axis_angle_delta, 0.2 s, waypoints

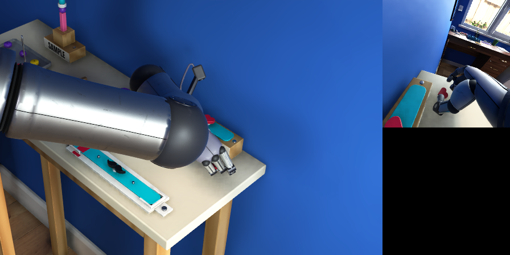R 521 -219 817, 48 -13 -87, -25 -97 0, 22, tips 13 15 90, 14 64 91, 5 36 62, -8 34 55. Base. Camera -167 -721 1612, 58 49 -65, 68 -73 6

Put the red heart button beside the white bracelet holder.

position: 0.0 0.0 -1.2; rotation: 0.13 0.08 -0.99 0.5; gripper: 2.1; thumb: 0.0 0.2 0.0; index: 0.0 -0.2 0.0; middle: 0.0 0.0 0.0; ring: -0.1 0.0 0.0
base: 0.1 -0.1 0.0
